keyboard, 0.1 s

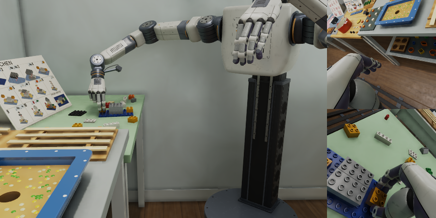R -293 354 1333, 0 100 0, 14 0 -99, 26, tips 15 25 124, 24 67 125, 6 66 125, -10 42 56, -22 42 51. L 203 65 699, 0 100 0, 64 0 77, 96, tips 15 12 123, 21 -106 124, 4 -106 125, -13 -107 122, -28 -104 102. Base. Camera 1150, 0 26 96, 100 1 0

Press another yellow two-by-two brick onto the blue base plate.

R> f1 x15
